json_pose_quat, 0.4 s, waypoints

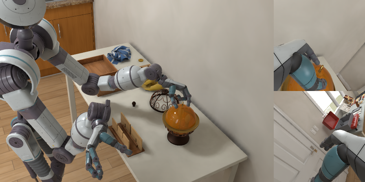R 490 -588 478, 69 -68 -25, -70 -72 0, 119, tips 21 -14 152, 30 130 154, 6 130 155. L 831 36 256, 22 -75 -62, -96 -27 -1, 31, tips 21 -23 153, 22 -94 154, 9 -54 92. Base. Camera 558 -1369 1379, 1 80 -59, 100 1 2
{"right": {"position": [0.490, -0.588, 0.478], "rotation": [0.231, 0.732, -0.297, 0.568], "gripper": 0.119, "thumb": [0.021, -0.014, 0.152], "index": [0.030, 0.130, 0.154], "middle": [0.006, 0.130, 0.155]}, "left": {"position": [0.831, 0.036, 0.256], "rotation": [0.260, 0.716, -0.546, 0.349], "gripper": 0.031, "thumb": [0.021, -0.023, 0.153], "index": [0.022, -0.094, 0.154], "middle": [0.009, -0.054, 0.092]}, "base": [0.000, 0.000, 0.000]}

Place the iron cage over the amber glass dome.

{"right": {"position": [0.490, -0.588, 0.479]}, "left": {"position": [0.821, 0.088, 0.277], "rotation": [0.260, 0.715, -0.550, 0.344], "gripper": 0.035, "thumb": [0.022, -0.020, 0.153], "index": [0.022, -0.096, 0.154], "middle": [0.009, -0.054, 0.093]}}
